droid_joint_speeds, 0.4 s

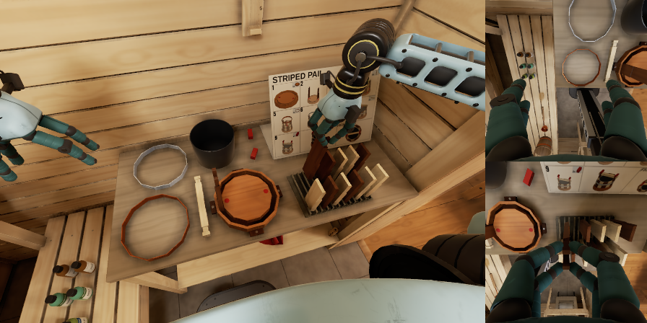R joints 107 76 -102 117 -85 92 -49, 415 -319 1073, 0 0 -100, -1 -100 0, 6, tips 19 -11 130, 19 11 130, -19 11 130, -19 -11 130. L joints 116 62 -100 110 106 -98 137, 434 263 1153, 0 0 -100, 0 -100 0, 112, tips 19 66 131, 19 -66 131, -19 -66 131, -19 66 131. Torso joints 771. Base. Head -15 54. Camera 123 -20 1461, 56 -15 -81, -26 -96 0

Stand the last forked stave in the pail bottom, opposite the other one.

[-0.11, -0.54, 0.07, 0.15, 0.02, -0.12, 0.67, 1.00, 0.000, 0.000, 0.000, 0.000, 0.000, 0.000, 0.000, 0.000, 0.000, 0.000, 0.000, 0.000, 0.00, 0.00, 0.00, 0.00, 0.00, 0.00, 0.01, 0.00, 0.000, 0.000, 0.000, 0.000, 0.000, 0.000, 0.000, 0.000, 0.000, 0.000, 0.000, 0.000, 0.000, 0.000, 0.000, 0.000, 0.00, 0.00]
